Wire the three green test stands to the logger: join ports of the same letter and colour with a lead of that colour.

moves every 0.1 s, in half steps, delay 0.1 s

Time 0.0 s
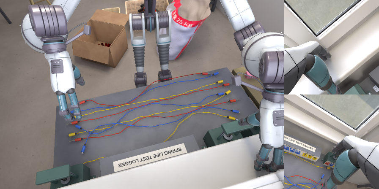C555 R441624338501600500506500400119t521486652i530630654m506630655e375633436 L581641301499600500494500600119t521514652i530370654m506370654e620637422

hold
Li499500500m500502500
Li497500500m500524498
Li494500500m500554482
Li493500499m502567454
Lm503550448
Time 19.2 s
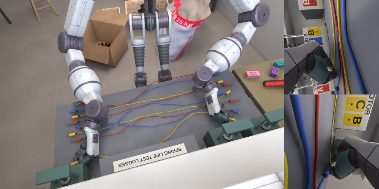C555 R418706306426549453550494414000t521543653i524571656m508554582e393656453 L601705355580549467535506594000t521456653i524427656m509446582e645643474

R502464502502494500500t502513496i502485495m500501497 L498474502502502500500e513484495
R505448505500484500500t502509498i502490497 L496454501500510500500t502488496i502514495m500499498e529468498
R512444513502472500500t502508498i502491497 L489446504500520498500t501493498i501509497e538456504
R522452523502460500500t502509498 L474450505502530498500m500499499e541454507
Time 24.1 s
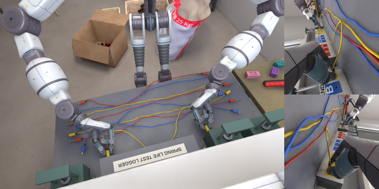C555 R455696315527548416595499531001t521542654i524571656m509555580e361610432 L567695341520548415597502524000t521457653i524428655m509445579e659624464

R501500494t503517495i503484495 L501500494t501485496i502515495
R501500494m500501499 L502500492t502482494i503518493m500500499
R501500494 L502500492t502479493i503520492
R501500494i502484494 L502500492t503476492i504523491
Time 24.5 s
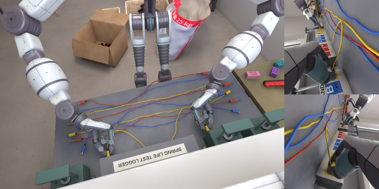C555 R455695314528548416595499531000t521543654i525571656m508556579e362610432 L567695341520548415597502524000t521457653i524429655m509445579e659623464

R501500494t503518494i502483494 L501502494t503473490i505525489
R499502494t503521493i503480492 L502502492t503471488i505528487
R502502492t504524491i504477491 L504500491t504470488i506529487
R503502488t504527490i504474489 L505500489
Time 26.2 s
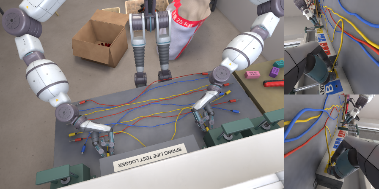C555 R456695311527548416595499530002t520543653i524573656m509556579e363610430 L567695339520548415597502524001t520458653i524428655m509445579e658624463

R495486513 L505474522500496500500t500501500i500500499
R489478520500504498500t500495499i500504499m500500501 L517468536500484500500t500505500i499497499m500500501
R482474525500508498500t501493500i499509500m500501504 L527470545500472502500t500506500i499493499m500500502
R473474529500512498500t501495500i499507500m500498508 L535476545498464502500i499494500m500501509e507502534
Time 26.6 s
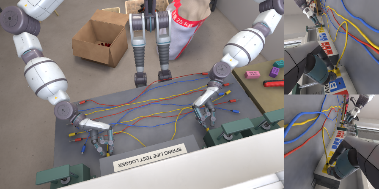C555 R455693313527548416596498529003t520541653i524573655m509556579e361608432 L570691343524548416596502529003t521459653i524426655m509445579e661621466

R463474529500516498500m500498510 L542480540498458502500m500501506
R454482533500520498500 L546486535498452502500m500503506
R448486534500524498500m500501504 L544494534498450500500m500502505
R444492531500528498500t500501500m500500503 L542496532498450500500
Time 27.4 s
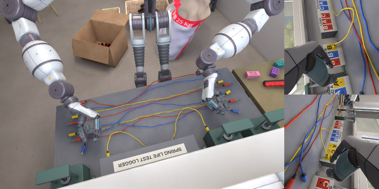C555 R432687327500549413600494496010t521537653i523580655m509554592e350609460 L592687360571550450555506583009t521464653i523420655m509448591e656631476

R462518514500516500500 L546516524498462498500m500499502
R476520509500510500500 L538520521500468500500
R485522505500508500500 L532526515500476500500m500499501
R493516503 L517522506500486498500
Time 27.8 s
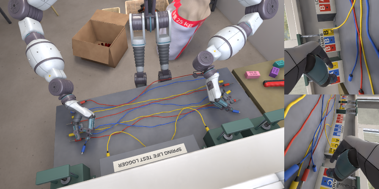C555 R424691330491550414599494486010t521537653i523580655m509554592e351615468 L601690366581550470532506595010t521464653i523420655m509446593e652637478

hold
hold
hold
R499518487 L515518499500500502500
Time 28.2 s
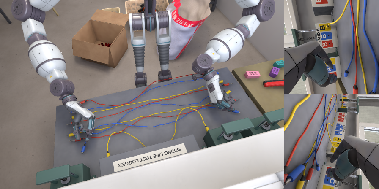C555 R423693330490550414599494484010t521537653i523580655m509554592e352616468 L603692367583549473528506596010t521464653i523420655m509446593e651638478

R497534475500502500500 L527534498
R498540473 L529540496e505494503
R499534477 L524534493498500500500e502496498
R497530485 L515530495
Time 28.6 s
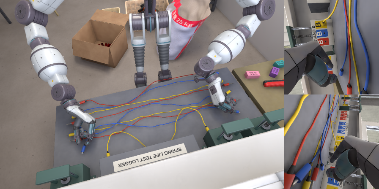C555 R423698326489550414598494484010t521537653i523580655m509554592e355620465 L607698366582550473528506596010t521464653i523420655m509446593e652637479

R498526491 L509526498
R498522498 L504520499
R500518500 L502518500
R500512500 L500512500
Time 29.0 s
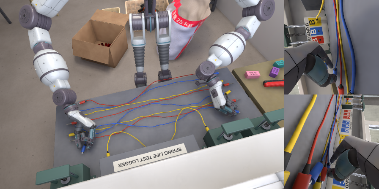C555 R423704323489550414598494484010t521537653i523580655m509554592e358624464 L610704366583549473528507596010t521464653i523420655m509446593e651638480

R500508500 L500508500
hold
Rt502499501i500499500 L500504500t502500500
hold
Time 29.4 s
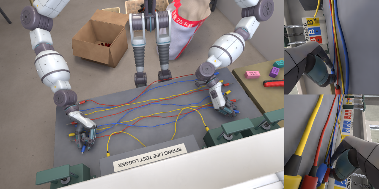C555 R423706324489550414598494484010t520537653i523580655m509554592e359625464 L610705366583549473528507596010t519463653i523420655m509446593e650638480

Lt503500500
Rt502502500i500497500 Lt503499500i500501500
Rt502505500i501493500 Lt502496500i500504500
Rt502506500
R498504498500500500500t501506500i501491499 Lt502496500i501505500
Rt501506500i501491499 Lt502496500i501506500
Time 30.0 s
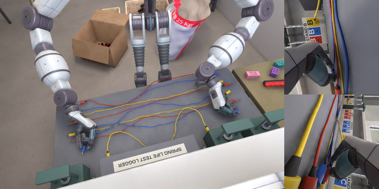C555 R423706324489549414598494484004t520541654i523577656m509554593e359625464 L610705366583549472528507596007t520461653i523421655m509446593e650638480

Rt501506500i501491499 Lt502496500i501506500
Rt501501499i501493499 L500504500t502496500i501507499
Rt501506498i501490497m500500499 Lt501496500i501509499
Rt502511496i503485495m500500496 Lt501496500i501509499
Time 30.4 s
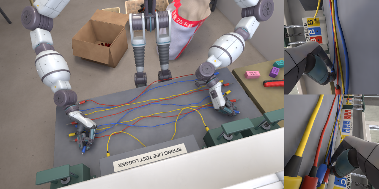C555 R423706324489549414598493484000t521543654i524574657m509554592e359626464 L610705366583549472528507596001t520457653i524425656m509446593e650638480

Rt502515495i503482493 Lt501500500i501505499
Rm500500496 Lt501495498i501508497m500500499
Rt502515496i503482494m500500496 Lt502490497i502513495m500500496
Rt502514496m500500496 Lt502486496i503517494
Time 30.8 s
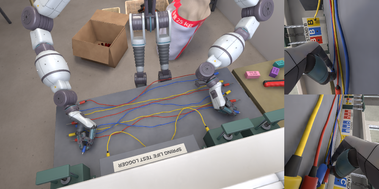C555 R423706323489549414598493484000t521545653i524574656m509555587e359626464 L610705365582549472528507596000t521456653i524426656m509446592e650638480

R498504500m500500496 Lm500500496
Lm500500496
Rm500500496 Lm500500496
Lm500500496
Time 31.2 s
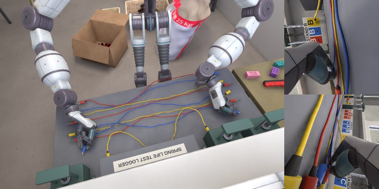C555 R423706323489549414598493484000t521545653i524574656m509555583e359626464 L610705365583549472528507596000t521455653i524427656m509446586e650639480

Rm500500496 L500504502m500500496
R498500500 L500500502
R500486500m500501498 L500484502m500500496
R504466501 L498464500502504500500
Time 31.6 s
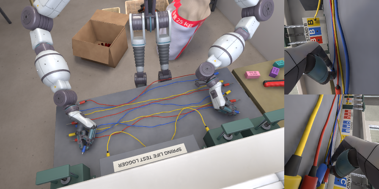C555 R423705324489549414598493484000t521545653i524573656m509555579e359626464 L609705366582549472528507596000t521455653i524427655m509446583e650638480

R514442501500496502500t502512496i503484495 L490444498502516500500t502492497i502512496m500499497
R531432507500492502500t501508498i502489497 L482438500502528500500t501495499i501508498m500499498e546442504
R560438515502488500500t501507498i501490497 L466446499500540500500t501494498e549436502
R588452519502484500500i501491497 L454458494500546500500t501492498i501510497m500499499
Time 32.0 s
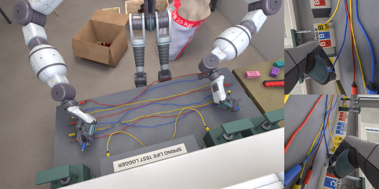C555 R428693324492549413599495487000t521544653i524573656m509556579e354618462 L606693365578550461542506591000t521457653i524428655m509445579e657631481

R606470519502480502500t501509498i501490497 L444476492502550502500t502490497i502511497
R616484521500476502500t502511497i502489497 L441486487502552502500t501488497i502512496
R619498520500474502500t502512496i502488496 L442498485500552502500t501487496i502513495
R619508518502474502500t502511497i502489497 L442504483500552502500t502486496i502515495
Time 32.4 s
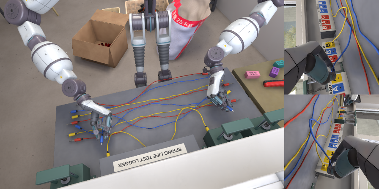C555 R452687329504549413600496503000t521544654i524572656m509556579e353611453 L593688362559550436571506570000t521457653i524428655m509444578e664620481

R619514510502476502500t502512496i502488496 L443512481502552500500
R616522505502478500500t502513496i502487496 L444518475502552500500e507482479
R600530493502482500500t502515496i502485495 L452524465502546502500e498494473
R578530480502488500500t502516495i502484494 L462528457502540502500e490508469
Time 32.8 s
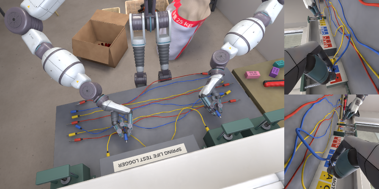C555 R478690331518549415598498519000t521544653i524572656m509556579e360613438 L580690356532549419592506540000t521457653i524428655m509444578e666616478

R552528470502494500500 L480528453502528502500e486516470
R528524467 L496524454502516502500
R509510475t503514496i503486496 L502510470
Rt503513496i502487496 Lt502487496i502512496
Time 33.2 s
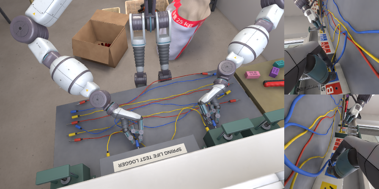C555 R488696325521550416597498523000t520544653i524572655m509556579e370617426 L576695346517550415597507524000t521457653i524428655m509444578e663619472

Rt502508498i501491498 Lt501492498i501508498
R500498502i501492498 Lt501493498i501506498
L500502500m500500501
Rm500500501
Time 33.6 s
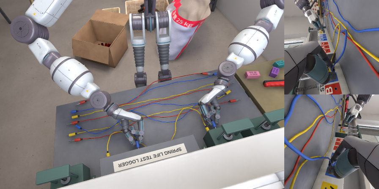C555 R488695325521550416597498523000t521544654i524573656m509556579e370616426 L576695346517550415597507524001t521457653i524428655m509444579e663619472

hold
R500500500498498500500
R500500500494498499500 L500502498496496499500
R498502498490500498500 L501504496494494499500
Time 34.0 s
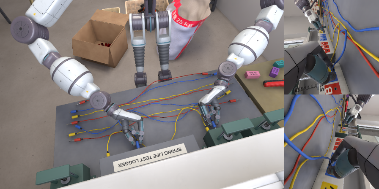C555 R488695325522549415597498524000t521544654i525573656m509556580e370617426 L576695346517550415597507524001t521457653i524427655m509444579e663619472

R500504492 L500504492i501508498
R503502488 L503498484498498498500i501507498
R503500484 L503500484
R503502488 L503504486
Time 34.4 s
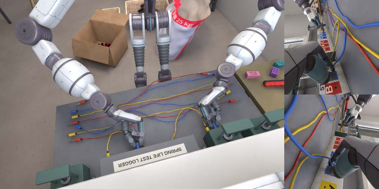C555 R488696322522545414597498524000t521544654i525573656m509556580e371621428 L577695343520548414596506526001t521457653i524427655m509444579e662621471

R502500492 L502502490
R501500494t502509498i501490497 L502498492
R501500494t502511497i501489496 Lt501492498i501508498
Rt502512497i501488496m500500499 Lt501490497i501510497
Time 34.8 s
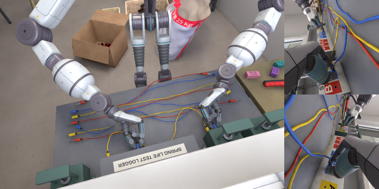C555 R488696322522545414597498524000t521543654i524572656m509556580e372621427 L577695342520548415596506526001t521457653i524428655m509444579e662622471

Rt502514496i502487496 L503502495t502489497i502511497
Rt502515495i502486495 Lt501487496i502512496m500500499
Rt502517495i502484495 Lt501486496i502514496
Rt503518494i503482494 Lt502484495i503516495
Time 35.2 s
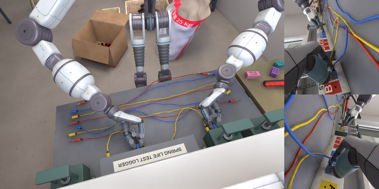C555 R488696321522545414597498524000t521544654i524572656m509556579e372620427 L577696342520548415596506526000t521456653i524428655m509444579e662622471

R499502494t504527490i505474489m500500501 L503500495t503475491i504525490m500500501
R500502492t504531487i506469486 L504500493t504470488i506529487
R502502490t504531487i505468486m500501500 L504500491t504469488i506530487
R502502490t504531487m500500499 L504500491m500500499
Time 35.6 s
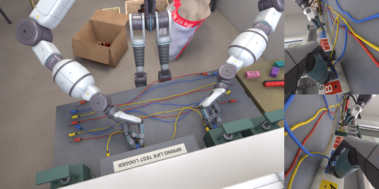C555 R488696321522545414597498524000t521545653i526571656m509556580e372621427 L577696342520548415596506526000t521456653i524429655m509444579e662622471

R503500488i505469486 L505500489
R503500488 L505502487
R501500484 L505502485
R502502482 L506502483
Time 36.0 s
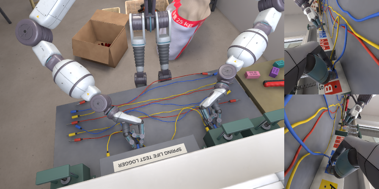C555 R489696321522545414597498524000t521545653i525572656m509556579e372620426 L577696341520548415596507526000t521456653i524429655m509444578e661622470

R505502479 L509502479
R505504479 L506504481
L506504483t504470488i506531486
R504504482 L506504483
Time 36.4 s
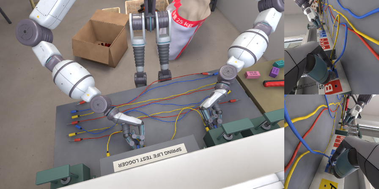C555 R489696319522545414597498524000t521545653i525572656m509556578e373620425 L577695340520548415596507526000t521456653i524429655m509444578e661622469

hold
hold
R502504490t502519494i503480493 L504504491t502481494i503519493
R500502498t500503499i500496499 L501502496t500497499i500503499
Rt500499500i500501500 L501502496t500501500i500499500
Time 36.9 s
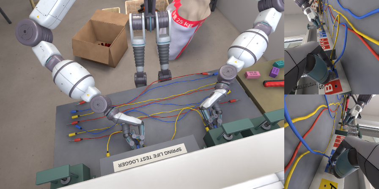C555 R489696320522545414597498524000t521544653i525572656m509556578e373620425 L577695340520548415596507526000t521457653i524429655m509444578e661622470

R500500498 L502500498
R492488507t501500500i500501500 L502490509t501500500i500499500
R482476519498502500500t501500500 L502478519500496500500t500501500
R463470527498512500500t500496499i499503499 L506472530500486502500t500504499i499497499
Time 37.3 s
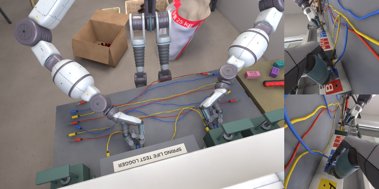C555 R488694320522545414597498524002t521543653i525575656m509556578e372620426 L578694341520548415596506527003t521458653i524426656m509444578e662621470

R450474530500526500500t500493500i499506499m500499506 L508474539500476502500t500506500i499493499m500500502
R447478525500534498500t500494500i499506499m500497506 L512478537498470500500t500504500i499494500m500502509e505498513
R451484518498538498500i499503499m500499506e498562594 L515484534500466498500m500501506
R450490514498542500500i499500500m500500503e512574595 L516490532500462500500m500501509
